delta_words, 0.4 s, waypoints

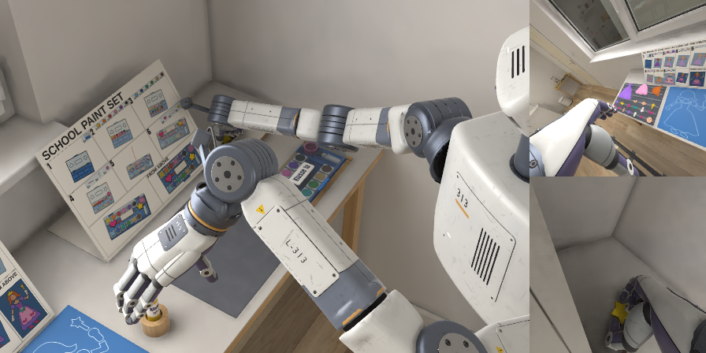R -130 1318 1518, -16 99 5, 27 0 96, 21, tips 17 22 106, 17 72 107, 6 44 74, -10 40 66, -22 39 59. L -136 792 610, 0 100 0, 93 0 37, 96, tips 15 12 123, 21 -106 124, 4 -106 125, -13 -107 122, -28 -104 102. Base. Camera 1310, -1 69 72, 100 1 0

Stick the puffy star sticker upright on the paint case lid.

R left 1 down 2 tipaway 0 close 4t501504501i500496501m500500500r500500500l500500500 L right 0
